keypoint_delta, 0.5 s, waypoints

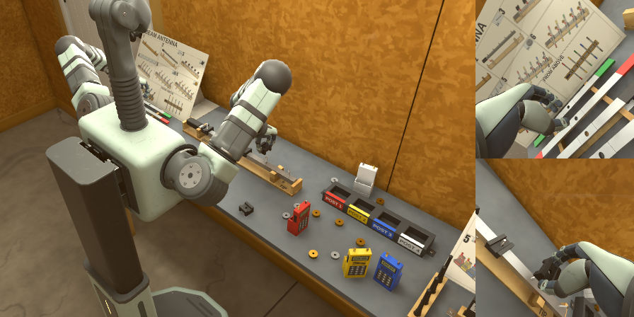R 76 903 1121, 0 100 0, 68 -1 73, 32, tips 13 17 104, 20 61 105, 6 61 106, -8 36 47. L -426 954 1536, -1 100 0, -69 -1 -73, 20, tips 13 -23 105, 20 -56 105, 5 -56 105, -8 -33 56. Base. Camera 1031, -1 65 76, 100 2 0

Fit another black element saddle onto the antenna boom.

R506515502514499506493499483t501515497i499493499m499493498r500500500 L499500500498501497504501504t500500500i500500500m500500500r500500500 B500500500
